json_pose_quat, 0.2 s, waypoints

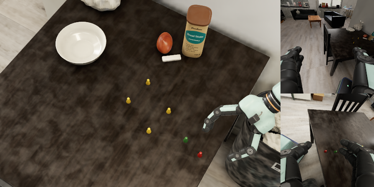R 189 -454 905, 71 14 -69, 39 -89 23, 88, tips 0 -61 177, 15 50 178, -15 50 178. L 471 78 1107, 47 -77 -43, -82 -56 10, 152, tips 0 92 177, 15 -91 178, -15 -91 178. Camera 536 -55 2062, -12 -46 -88, -97 23 1
{"right": {"position": [0.189, -0.454, 0.905], "rotation": [0.026, 0.889, 0.231, 0.396], "gripper": 0.088, "thumb": [0.000, -0.061, 0.177], "index": [0.015, 0.050, 0.178], "middle": [-0.015, 0.050, 0.178]}, "left": {"position": [0.471, 0.078, 1.107], "rotation": [0.286, 0.760, -0.372, 0.450], "gripper": 0.152, "thumb": [0.000, 0.092, 0.177], "index": [0.015, -0.091, 0.178], "middle": [-0.015, -0.091, 0.178]}}

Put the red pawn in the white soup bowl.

{"right": {"position": [0.188, -0.464, 0.844], "rotation": [0.025, 0.863, 0.287, 0.414], "gripper": 0.057, "thumb": [0.000, -0.046, 0.177], "index": [0.015, 0.031, 0.178], "middle": [-0.015, 0.031, 0.178]}, "left": {"rotation": [0.285, 0.760, -0.372, 0.451]}}
